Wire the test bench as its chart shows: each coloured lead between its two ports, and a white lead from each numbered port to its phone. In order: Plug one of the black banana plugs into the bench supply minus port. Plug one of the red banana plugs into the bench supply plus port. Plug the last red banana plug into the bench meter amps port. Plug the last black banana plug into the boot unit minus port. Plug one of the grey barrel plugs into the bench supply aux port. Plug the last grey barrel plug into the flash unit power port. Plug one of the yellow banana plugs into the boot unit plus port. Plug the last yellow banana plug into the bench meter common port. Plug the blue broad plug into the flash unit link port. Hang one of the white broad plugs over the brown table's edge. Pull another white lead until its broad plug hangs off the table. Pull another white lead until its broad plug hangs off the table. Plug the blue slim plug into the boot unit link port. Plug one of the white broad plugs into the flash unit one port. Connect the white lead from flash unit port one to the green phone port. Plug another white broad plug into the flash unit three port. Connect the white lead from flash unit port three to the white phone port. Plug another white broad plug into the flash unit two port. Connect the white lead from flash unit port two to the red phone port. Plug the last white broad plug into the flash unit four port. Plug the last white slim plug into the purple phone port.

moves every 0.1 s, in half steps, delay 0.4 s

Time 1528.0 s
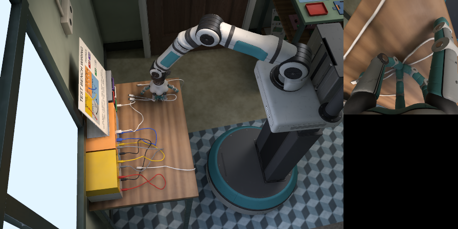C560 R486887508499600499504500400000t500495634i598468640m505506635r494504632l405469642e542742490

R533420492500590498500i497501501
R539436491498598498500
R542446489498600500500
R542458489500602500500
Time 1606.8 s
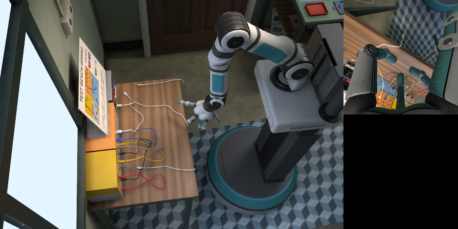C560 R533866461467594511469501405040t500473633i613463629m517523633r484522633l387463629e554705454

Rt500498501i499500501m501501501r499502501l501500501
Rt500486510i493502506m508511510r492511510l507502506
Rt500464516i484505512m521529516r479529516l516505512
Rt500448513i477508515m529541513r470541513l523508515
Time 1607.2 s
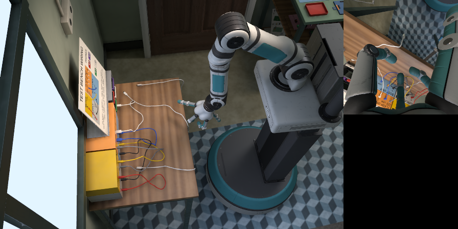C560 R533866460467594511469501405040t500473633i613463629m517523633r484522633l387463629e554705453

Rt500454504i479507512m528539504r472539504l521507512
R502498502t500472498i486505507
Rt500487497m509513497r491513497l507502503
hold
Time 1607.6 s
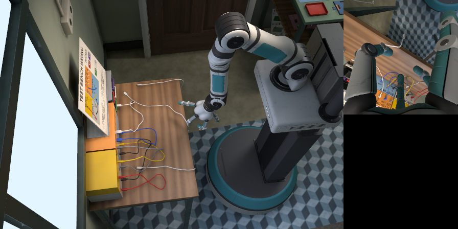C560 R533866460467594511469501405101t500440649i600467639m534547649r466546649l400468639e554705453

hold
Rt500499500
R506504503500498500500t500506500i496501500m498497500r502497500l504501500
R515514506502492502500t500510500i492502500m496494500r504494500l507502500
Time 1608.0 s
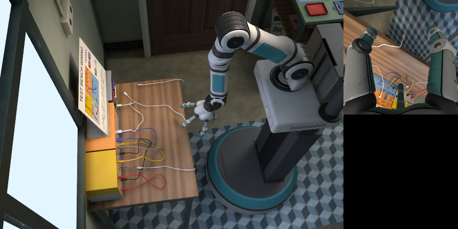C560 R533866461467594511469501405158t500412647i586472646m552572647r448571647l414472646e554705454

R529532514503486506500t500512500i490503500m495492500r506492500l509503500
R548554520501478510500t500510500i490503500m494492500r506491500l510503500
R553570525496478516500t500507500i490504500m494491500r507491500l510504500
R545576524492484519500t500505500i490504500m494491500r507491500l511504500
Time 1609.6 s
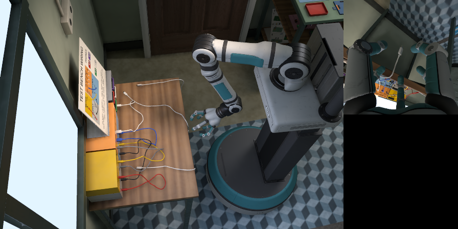C560 R539902469432573492488479403084t500444647i544486646m528538647r473537647l456486647e539765485

Rt500511500i496501500m497496500r502497500l504501500
Rt500511500
Rt500505498i491503497m494492497r506492497l510503497
Rt500501500i499500500m500500499r501499500l501500500
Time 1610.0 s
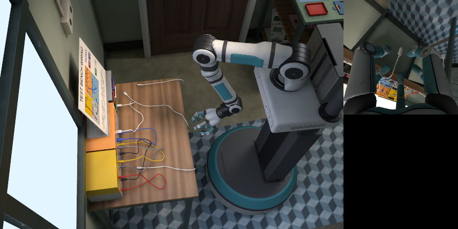C560 R539902469432573492488479403060t500456647i533489646m521528647r479529647l467489647e539765485

R498500500498502500500t500502500i498501500m499498500r501498500l502501500
R494504497496510501500t500506501i499501501m499498501r501498501l502501501
R489510493494522503500t500509501i497501501m498498501
R484520486491534507500t500505500m497497500r503496500l504501500
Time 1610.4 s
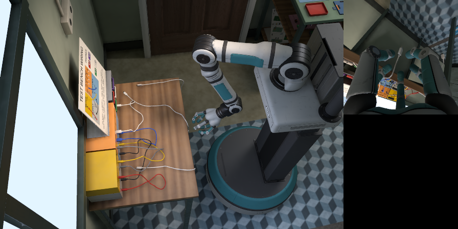C560 R539902469432573492488479403047t500466646i528491645m517524646r482524646l472491646e539765485

R478526481486544512500t500505500i497501500m498498500r502498500
R474528479484550518500t500506498i492502497m495492497r505493497l508503497
R474528483483548522500t500501500i499500500m500499500r501500500l501500500
R477528491485538524500t500500501i500500501
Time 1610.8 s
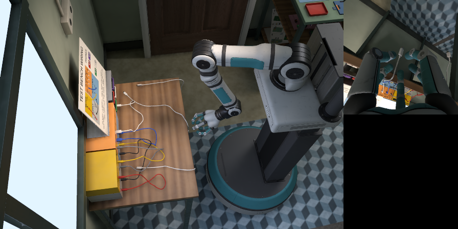C560 R537904468430572497477475406040t500472647i527491646m516522647r484522647l474492646e537767479

R480526501490526519500t500499500m502503501
R484522512r499501501
R488516515500504502500
hold
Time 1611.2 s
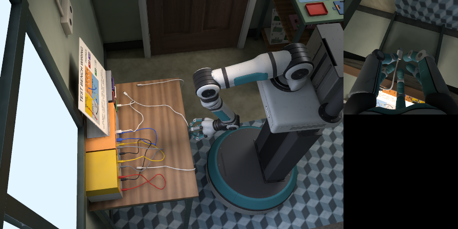C560 R530911464422560515451457424032t500475646i523492646m514519646r486519646l478493646e539780448

Rt500499501
hold
hold
hold
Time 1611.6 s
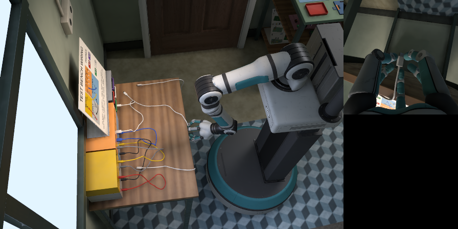C560 R527915466421558519449453428034t500475646i524492647m515520646r485521647l476492646e540784448

R500498502t500504500i496501500m498498501r502497500l502501501
R498498502t500506500i494502500m497497501r503495500l504502501
R496498503m497496500l504502500
R496498503t500506499i494502499m496495499r503495499l506502499
R496500503t500506499i494502499m496495499r503495499l506502499
Rt500505500i494502500m497495500r503496500
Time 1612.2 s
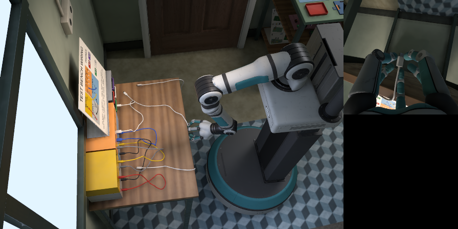C560 R527914466421558519449453428034t500475647i524492647m515520647r486520647l476492646e540783448

R500498502t500504500i495502500m497496500r503497500l505501500
Rt500504500i495502500m497496500r503496500l504501500
Rt500499500i494502500m500499500r500500499l505501500
Rt500505497i492502496m495493496r505494496l507502496
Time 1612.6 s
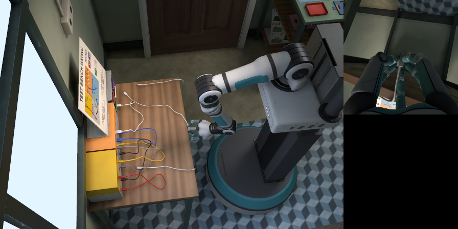C560 R526914466421558519449454428021t500483646i517494647m511516647r489514646l482494647e540783449

Rt500511494i485504491m490487491r509488492l514505492
Rt500515492i481506486m487482487r513483488l518506487
Rl517506489
Rm488485488r512485489
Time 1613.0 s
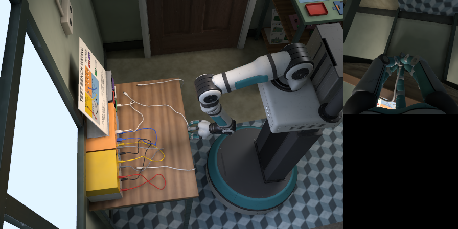C560 R525914466421558519449454428016t500485647i512496648m510513648r491513647l486495648e540783449

Rt500510495i487504492m491489492r509488492l513504492
Rt500508496i490503494m493492494r508490494l511503494
R502502500
R504510500r508490493l511504493
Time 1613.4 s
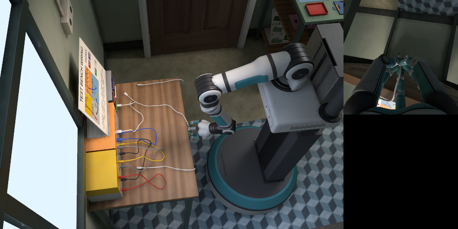C560 R525914466421558519449454428008t500488646i509497645m507509646r492510646l489496645e540783449

R504518502t500508496r507491494l510504494
R504520502t500505497i494502496m496495496r505494496l506502496
R504518502
R504518500
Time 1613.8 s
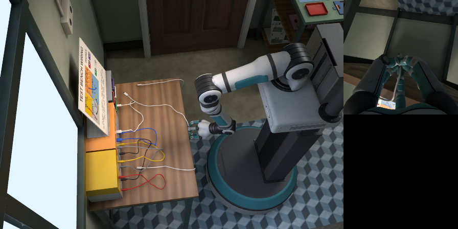C560 R525915466421558519449454428008t500488646i509497646m507509646r492510646l488496646e540783449

R504514500t500505497i495502497m496496497r504495496l506502496
Rt500499499i502500499m500501499r501500498l500500498
Rt500493500i509497501m504507501r496506500l494498500
R500498502t500491501i512496501m505509501r495508501l491497501
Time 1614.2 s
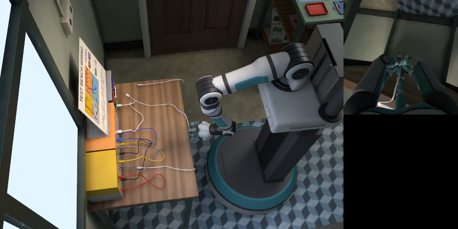C560 R526919466421558519449454428009t500487646i509497645m508509646r492510646l488496646e542788449

Rt500491501i511497501m505508501r495509501l491497501
Ri507498501r497506501l495499501
Rt500498500i503499501r499502501
hold
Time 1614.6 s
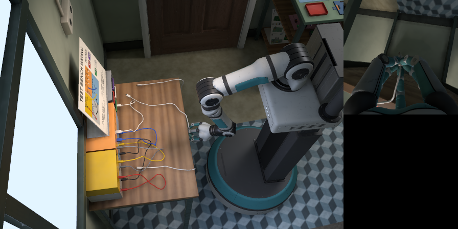C560 R527921466421558519449454428013t500485646i511496645m509511645r491511646l486495645e542789449

Rr500499500
R502502500
Rt500501500
R502502502
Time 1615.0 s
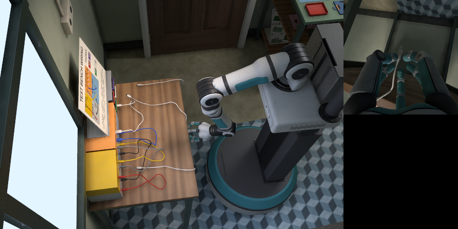C560 R526921466421558519449454428031t500477647i522493647m513518646r487519647l478493647e542789449

hold
hold
hold
hold
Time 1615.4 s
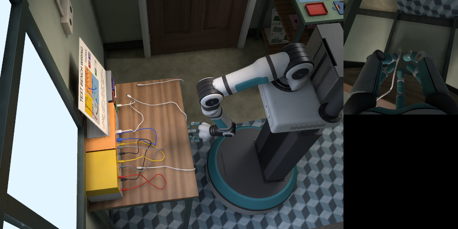C560 R526921466421558519449454428030t500477647i522493647m514519646r487518647l478493647e542790449

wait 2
R502500502500492498500t500497500i502499500m501502500r498502500l497499500
R501500504502484496500t500496500i504499500m502503500r498504500l496499500
R503500508504478497500t500496500
R503502510507474495500l498499500
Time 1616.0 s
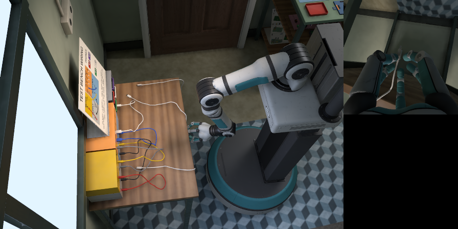C560 R526922466421558519449454428030t500477647i522493647m514519646r487518647l478493647e542790449

R503504510507472495500i501500500r499501500
R503502508507470495500
R503502508507468493500
R501502510507466491500
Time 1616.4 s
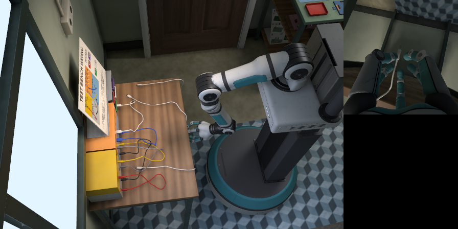C560 R527922467420560511457457421036t500474647i525492647m515521646r485521647l475492647e541789461

R501504510507464493500
R501502508509462493500
R501502508509462491500
R501504508509462491500
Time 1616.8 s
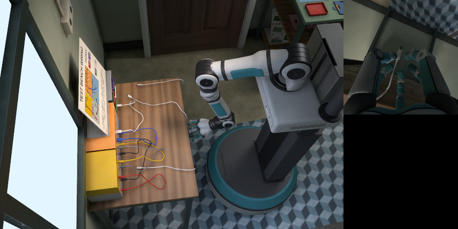C560 R527923468422563498472463411038t500473647i526492647m515521646r484522647l475492647e542788475

R497504508509462491500
R497502506507462491500
R498502504507462491500
R498502504509464491500t500502500i498501500m499499500r501498500l502501500
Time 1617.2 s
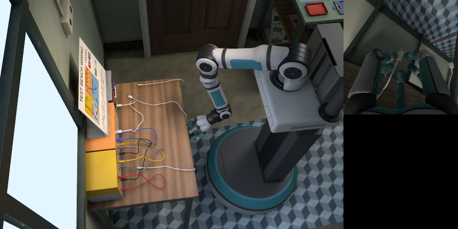C560 R527924470429568482496470405038t500473647i526492647m516522646r484522647l475492647e544784491

R496502501509464491500t500503499i496501499m498497499r502497499l503501499
R494502501507466491500t500507497i490503496m494492496r506491496l510503496
R496502501507468493500t500501500i498500500m500499500r501499500l501500500
R496500501507470493500t500504499i494502498m497496498r503495498l505502498
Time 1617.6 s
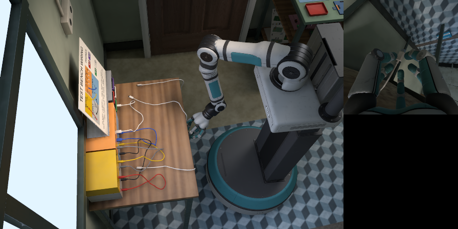C560 R527925470441574468522476405038t500473647i526492647m516522646r484522647l475492647e546779499

R496500500507472493500t500497502i504499502m502503502r498503502l496499502
R496498498507474495500t500498501
R496496498506476497500m502503502
R498496500504480497500
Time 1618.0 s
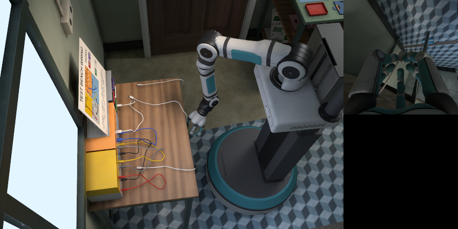C560 R526926471456580458546480414027t500478645i520493645m513517645r488517645l480493645e546775500

R500498500502490496500
hold
hold
hold
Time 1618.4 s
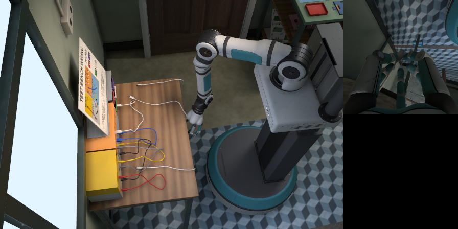C560 R525926470467583455561483423032t500476647i523493647m514519646r486519646l477493646e545772499

hold
hold
hold
R502500496
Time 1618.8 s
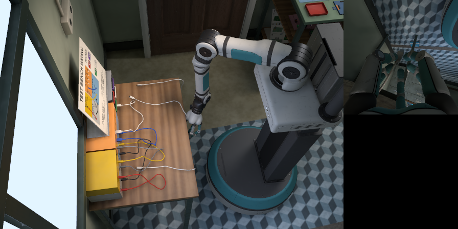C560 R525926470470584455563482424032t500476647i523493647m514520647r486519647l477493646e544772499

hold
R502498498
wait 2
R496502501500506502500
R490504501497512506500
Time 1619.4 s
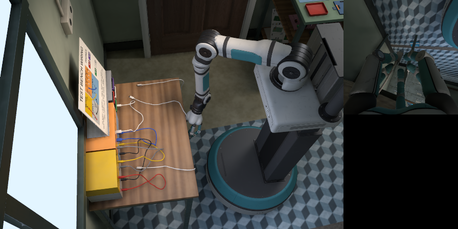C560 R525927470470584455563482424032t500476647i523493647m514520647r486519647l477493646e544772498

R490508501497514506500
R492512503499512506500
R496514501
R500512500
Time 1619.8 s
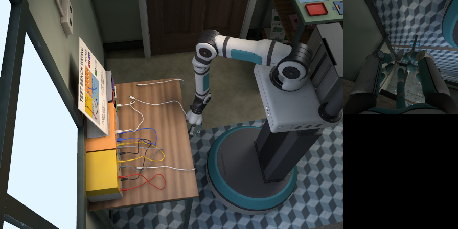C560 R524927470467583456561483423032t500476647i523493647m514520647r486519647l477493646e544773498

hold
R502500500
hold
hold
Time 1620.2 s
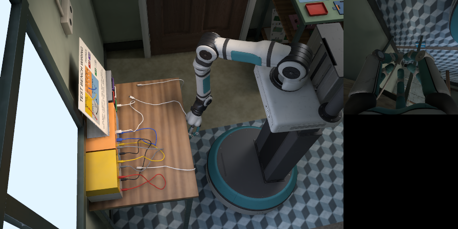C560 R523930470462582457556484419032t500476647i523493647m514520647r486519647l477493646e545777498

hold
hold
R498502500t500504500i496501500m498497500r502497500l503501500
R494504499t500505500i495501500m497496500r503496500l504501500
